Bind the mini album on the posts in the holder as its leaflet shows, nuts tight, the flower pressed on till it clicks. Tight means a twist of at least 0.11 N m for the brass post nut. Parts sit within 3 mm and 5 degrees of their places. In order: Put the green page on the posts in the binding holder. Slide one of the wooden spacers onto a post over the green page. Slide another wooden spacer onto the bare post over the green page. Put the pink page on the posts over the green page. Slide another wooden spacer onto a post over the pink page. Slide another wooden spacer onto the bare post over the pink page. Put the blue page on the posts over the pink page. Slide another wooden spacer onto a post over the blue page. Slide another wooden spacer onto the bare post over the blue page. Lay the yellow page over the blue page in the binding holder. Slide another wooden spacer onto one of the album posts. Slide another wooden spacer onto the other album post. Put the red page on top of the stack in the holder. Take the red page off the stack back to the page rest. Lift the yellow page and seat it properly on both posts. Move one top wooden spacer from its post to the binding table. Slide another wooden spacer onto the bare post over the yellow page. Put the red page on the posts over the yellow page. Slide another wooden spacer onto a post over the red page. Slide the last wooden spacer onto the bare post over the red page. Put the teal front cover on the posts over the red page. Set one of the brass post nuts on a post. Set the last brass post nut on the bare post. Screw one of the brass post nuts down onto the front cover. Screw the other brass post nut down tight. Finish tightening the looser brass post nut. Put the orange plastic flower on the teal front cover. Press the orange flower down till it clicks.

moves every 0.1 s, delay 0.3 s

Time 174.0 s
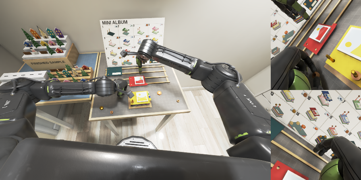C557 R504615368500600500490500599075t515502624i524591626m506592625r490541566l479539559e574572306 L482630327500600500466500406003t518466606i518442608m506456566r490459558l479460553e396580294 E505557

L512490497500502500500m500499499r500499499l500499499
L506496498
L502498499
hold
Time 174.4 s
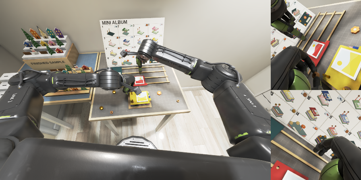C557 R504615368500600500490500599075t515502624i524591626m506592625r490541566l479539559e574572306 L491620325500600500457500410003t518466606i518442608m506456564r490458556l478459551e402577301 E505557

hold
L502504499
L503508498
L502508498
L501507499
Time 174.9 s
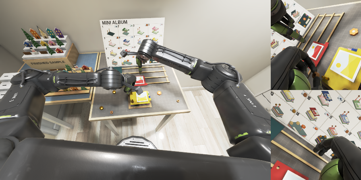C557 R504615367500600500490500599075t515502624i524591626m506592625r490541566l479539559e574572306 L492619325500600500456500410003t518466606i518442608m506455563r490458556l478459551e404577302 E505557

L501505499
L501504499e500499501
L500504499
L500505499
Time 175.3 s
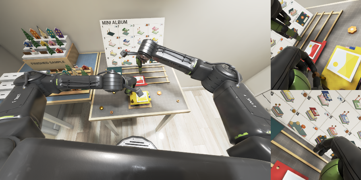C557 R504615368500600500490500599075t515502624i524591626m506592625r490541566l479539559e574572306 L493623325500600500456500410003t518466606i518442608m506455563r490458556l478459551e404579301 E505557

L500509498
L501513499
L500512499
L500509499t500497499i501505497r500499500
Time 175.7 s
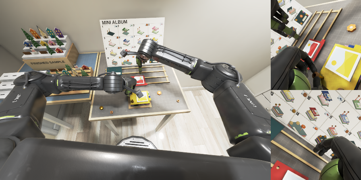C557 R504615368500600500490500599075t515502624i524591626m506592625r490541566l479539559e574572306 L493625325500600500456500410003t518466606i518442608m506455563r490458556l478459551e404579301 E505557

L500504499t500499500i500502499
Lt500501500i500499500r500501500
L501499499t500503500i500497500r500501500
Lt500505501i499496500
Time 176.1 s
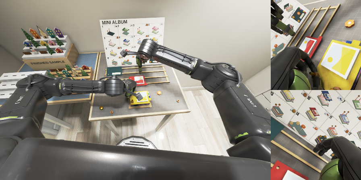C557 R504615368500600500490500599075t515502624i524591626m506592625r490541566l479539559e574572306 L493631325500600500456500410003t518466606i518442608m506455563r490457556l478459551e404582300 E505557

hold
Lt500501500i500497500m500501503r500501502l500501501
Lm500501507r500501504l500502505
L500498499i500499500m500502507l500501504
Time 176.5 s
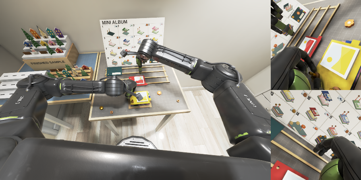C557 R504615368500600500490500599075t515502624i524591626m506592625r490541566l479539559e574572306 L493631325500600500456500410007t518469606i518439608m506455563r490458556l478459551e404582300 E505557

L500492499m500500506r500501506l500501503
L499484500m500500504l501500502
L493477501500501500500m500499503r499500504
L483474504l500500502
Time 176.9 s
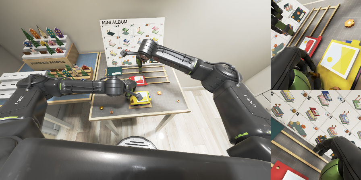C557 R504615368500600500490500599075t515502624i524591626m506592625r490541566l479539559e574572306 L493630325500600500456500410009t518470606i518436608m506457570r491459560l478460555e404582300 E505557

L470479507500502500500m500500501r500500502l500500502
L459486510500504500500e461478475
L454490512500504500500l500500502e459476469
L453490512500504500500
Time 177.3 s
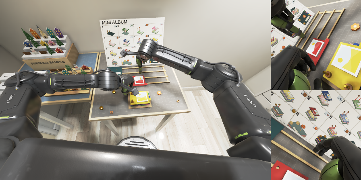C557 R504615367500600500490500599075t515502624i524591626m506592625r490541566l479539559e574572306 L487621326500600500455500411009t518470606i518436608m506456574r490460565l478460557e400577299 E505557

L455490511500504500500
L460491510500504501500l501500501
L470493508
L481495505500501500500
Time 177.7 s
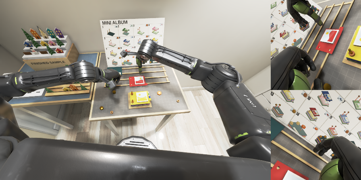C557 R504615368500600500490500599075t515502624i524591626m506592625r490541566l479539559e574572306 L467617331500600500449500414009t518470606i518436608m506457574r490460566l478461559e384568286 E505557

L492497502
hold
hold
hold
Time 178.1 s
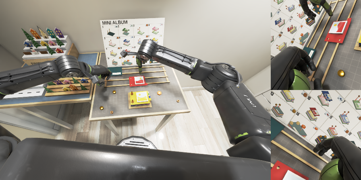C557 R504615368500600500490500599075t515502624i524591626m506592625r490541566l479539559e574572306 L455615335500600500447500415009t518470606i518436608m506457574r490460566l479461560e376563275 E505557

hold
hold
L501500498
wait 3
R498503492t500502500m500499500
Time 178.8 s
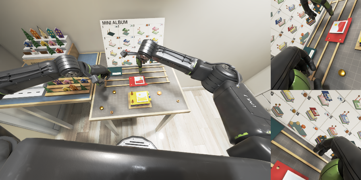C557 R504615368500600500490500599075t515502624i524591626m506592625r490541566l479539559e574572306 L455615335500600500447500415009t518470606i518436608m506457574r490460566l479461560e376563275 E505557

R495508484501500500500t500507501i499498500m500497500r500500498l500500499
R492516475502499500500t500502500i499500500m500499500r500500499l501500500
R490521470503499500500t500505500i500498500m500497500r500500499l500500499
R493521477t500499500i501500500m500499500r500500501l500500501
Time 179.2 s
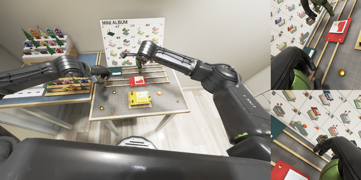C557 R503616365500600500490500599074t515503624i524591626m506591625r490541566l479539559e574573305 L455615334500600500447500415009t518470606i518436608m506457574r490460566l479461560e376563275 E505557

R497517488t500504500i500497500m500496500r500500499l500500499
R499509495t500498500i500499500m501500500r500500501l500500501
hold
Rm500501500
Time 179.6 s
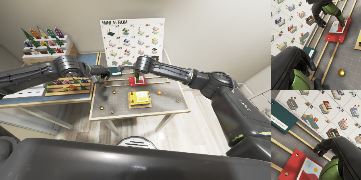C557 R500625356500600503489497599068t515507625i524590626m506589625r490540566l478539559e575579303 L455615334500600500447500415009t518470606i518436608m506457574r490460566l479461560e376563275 E505557

hold
R501500499
R501506500500500501500
R502512500
R502513499
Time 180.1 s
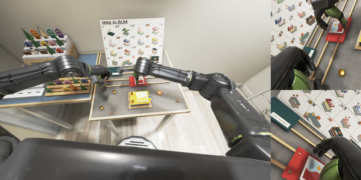C557 R500627355500600503489497599068t515505625i524588626m506588625r490540566l478539560e575581303 L455615334500600500447500415009t518470606i518436608m506457574r490460566l479461560e376563275 E505557

R501511499e500502499
R501506499
hold
Rt500505500i500498500m500498500r500500499l501500499
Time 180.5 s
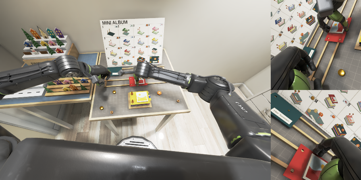C557 R500632355500600503489497599068t515505625i524588626m506588625r490540566l478539560e575583302 L455615334500600500447500415009t518470606i518436608m506457574r490460566l479461560e376563275 E505557

Rt500510500i500496500m500495500r500500497l501500497
Rt500512500i500495500m500494500
R501500498t500512500i500495500m500493500r500500497l501500497
R501496499r500500497l501501497
R501491499i499495500m500493499r500500497
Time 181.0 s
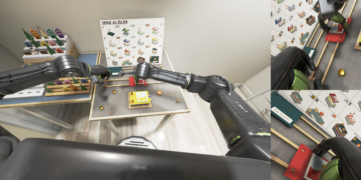C557 R500633356499600503489497599065t515507625i524587626m506587625r490540565l479539559e575583302 L455615335500600500447500415009t518470606i518436608m506457574r490460566l479461560e376563275 E505557

R501481498t501511499r500500497l500500498
R501475494r500500497l500500498
R503474479
R504477462r500501497l500501498
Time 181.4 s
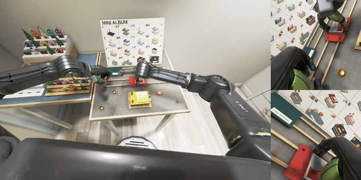C557 R500631355499600503489497599062t515509625i524585626m506586625r490540561l479540555e575582302 L455615334500600500447500415009t518470606i518436608m506457574r490460566l479461560e376563275 E505557

R505482452500499499500e511495498
R505486448e509497498
R505489448r499501499l500501499e505502497
R504492452e501503498
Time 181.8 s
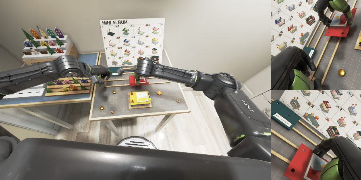C557 R501622349499600503489497599062t515509625i523585626m506585625r491540559l479540553e579579302 L455615334500600500447500415009t518470606i518436608m506457574r490460566l479461560e376563275 E505557

R503499466499500499500
R502506480r500502499
R501505491
hold
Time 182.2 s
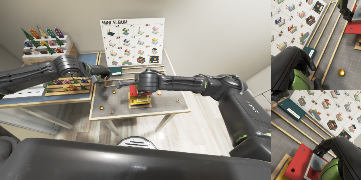C557 R503616327500600504488496599062t515509625i523585626m506585625r490542556l479541551e582579301 L455615335500600500447500415009t518470606i518436608m506457574r490460566l479461560e376563275 E505557

hold
R500499499500501500500
R500500498500501501500
R501501498499501501500
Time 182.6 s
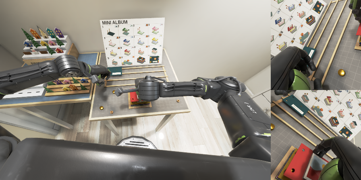C557 R503618320501600503488497599062t515509625i523585626m506585625r490543556l478541551e582581300 L455615335500600500447500415009t518470606i518436608m506457574r490460566l479461560e376563275 E505557

R501501499
R501501500
R501502499
R501501499501500500500
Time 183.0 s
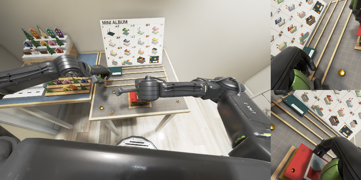C557 R503618320500600502490498599062t515509625i523585626m506585625r490543556l478541551e582581300 L455615335500600500447500415009t518470606i518436608m506457574r490460566l479461560e376563275 E505557

hold
hold
R500504498
R500510498
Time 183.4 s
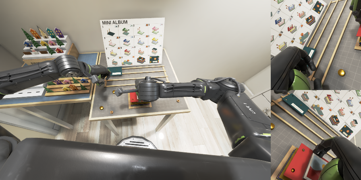C557 R503619320500600502490498599062t515509625i523585626m506585625r490543556l478541551e582582300 L455615335500600500447500415009t518470606i518436608m506457574r490460566l479461560e376563275 E505557

R500510499
R501507499t500509500i500497500m500496500
Rt500503500i500499500m500499500
R501500499t500499500i500501500m500501500
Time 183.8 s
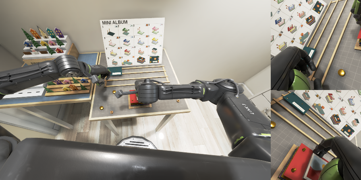C557 R503622320500600502490498599062t515509625i523585626m506585625r490543556l478541551e582583299 L455615335500600500447500415009t518470606i518436608m506457574r490460566l479461560e376563275 E505557

Rt500497500i500503500m500503500
Rt500495500i500505500m500505500
Rt500495500i500504500m500505500r500499501l500499501
Rr500499502l501497503
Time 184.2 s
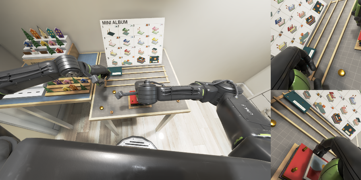C557 R503623320500600503490497599064t515508625i524586626m506586625r490543556l478541551e582584299 L455615335500600500447500415009t518470606i518436608m506457574r490460566l479461560e376563275 E505557

Rr500498506l500498505
R501498499i500501500r500499504
R501491499r500499507l500500502
R503484501r500499505l500501503
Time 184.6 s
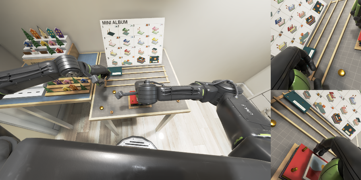C557 R503623320500600503490497599073t515503625i524590626m506591625r490542557l479539553e582584299 L455615335500600500447500415009t518470606i518436608m506457574r490460566l479461560e376563275 E505557

R510484513r500499503
R520487527499500500500r500500501l500500503e521485497
R527492536r500500501e526484494
R530495540l501500501e525486492
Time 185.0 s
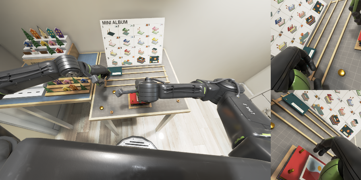C557 R504619321500600503490497599074t515502625i524591626m506591625r490540565l478539557e582583300 L455615335500600500447500415009t518470606i518436608m506457574r490460566l479461560e376563275 E505557

R531498540l501500501
R530497541
R530498541500500500500
R530497541
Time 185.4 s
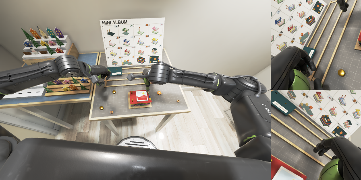C557 R515616338500600501490499599074t515502625i524591626m506591625r490540566l479539559e592576297 L455615335500600500447500415009t518470606i518436608m506457574r490460566l479461560e375563275 E505557

R531497540500500501500
R530497540
R530498540500500500500e500491503
R528498537
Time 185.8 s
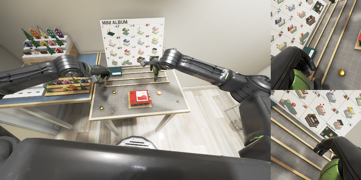C557 R528616356500600501490499599074t515502625i524591626m506591625r490540566l479539560e598573295 L455615335500600500447500415009t518470606i518436608m506457574r490460566l479461560e375563275 E505557

R521497527
R513498516
R506498507
hold
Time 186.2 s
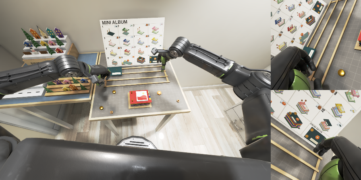C557 R540615374500600500490500599074t515502625i524591626m506591625r490540566l479539560e598570295 L455615334500600500447500415009t518470606i518436608m506457574r490460566l479461560e375562275 E505557

R500499499
hold
L502499499t500502500i500498500
L509500498
L519501497500501500500
L533502495
